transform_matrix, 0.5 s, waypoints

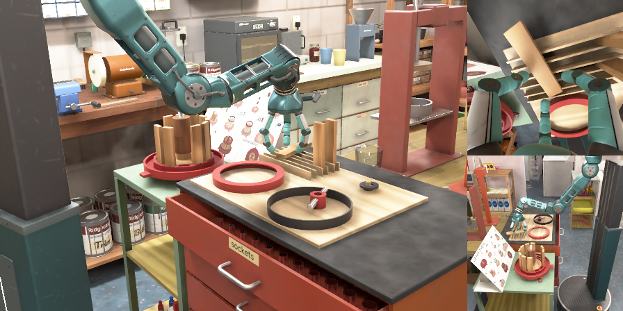R 574 -117 59, 0 0 -100, -87 -50 -1, 64, tips 0 -40 153, 35 20 153, -35 20 153. Base. Camera -541 -871 481, 73 61 -32, 63 -77 -4
matrix: 0.501 -0.865 0.004 0.574 -0.865 -0.501 0.003 -0.117 -0.001 -0.005 -1.000 0.059; gripper: 0.064; thumb: 0.000 -0.040 0.153; index: 0.035 0.020 0.153; middle: -0.035 0.020 0.153
base: 0.000 0.000 0.000

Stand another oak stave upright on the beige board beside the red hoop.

matrix: 0.503 -0.864 -0.004 0.574 -0.864 -0.503 0.003 -0.116 -0.005 0.002 -1.000 0.049; thumb: 0.000 -0.039 0.153; index: 0.034 0.019 0.153; middle: -0.034 0.020 0.153
